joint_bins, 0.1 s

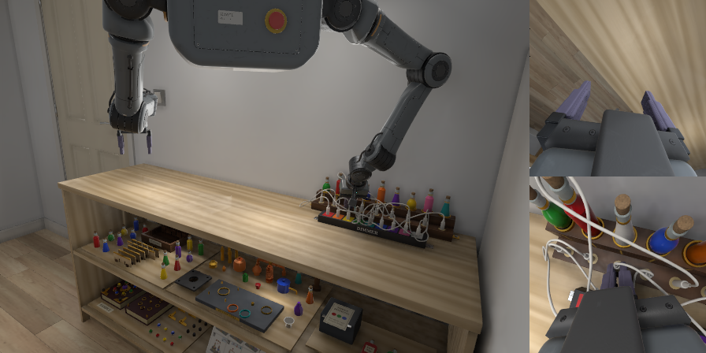R joints 9 72 -94 102 36 -36 89, 240 -451 53, 55 -17 -82, -31 -95 0, 9. L joints 26 10 -7 74 54 -105 -51, 544 347 206, 0 0 -100, 0 -100 0, 94. Torso joints 787. Base. Camera -800 120 479, 94 -22 -28, -21 -98 3

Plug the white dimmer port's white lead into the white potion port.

128 128 128 128 128 128 128 69 128 128 128 128 128 128 128 255 128 128 128 128
